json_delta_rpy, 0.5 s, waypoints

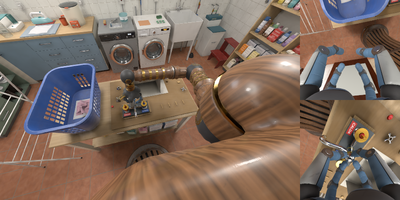R 520 -111 955, -1 0 -100, 88 -47 -1, 31, tips 0 -25 178, 25 -3 179, 2 25 178, -25 0 177. L 386 479 1306, 0 0 -100, 34 -94 0, 60, tips 0 40 178, 40 0 178, 0 -40 179, -40 0 178. Base. Head -28 58. Camera 96 -30 1656, 46 -25 -85, -47 -88 0

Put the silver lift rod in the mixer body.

{"right": {"position": {"x": 17.4, "y": -50.2, "z": 92.4}, "rotation": {"roll": 2.4, "pitch": -1.5, "yaw": -1.2}, "grip": 0.20, "thumb": {"thumb_x": 0.0, "thumb_y": -4.7, "thumb_z": 0.4}, "index": {"index_x": 5.3, "index_y": 2.2, "index_z": -0.3}, "middle": {"middle_x": -0.6, "middle_y": 4.8, "middle_z": 0.4}, "ring": {"ring_x": -4.4, "ring_y": 0.2, "ring_z": 0.9}}, "left": {"position": {"x": -0.4, "y": 0.2, "z": 0.2}, "thumb": {"thumb_x": 0.0, "thumb_y": 0.2, "thumb_z": 0.0}, "index": {"index_x": 0.4, "index_y": 0.0, "index_z": 0.1}, "middle": {"middle_x": 0.0, "middle_y": -0.6, "middle_z": -0.2}, "ring": {"ring_x": -0.4, "ring_y": 0.0, "ring_z": 0.1}}, "base": {"forward": -0.1, "left": -0.1, "turn_left": 0.0}}
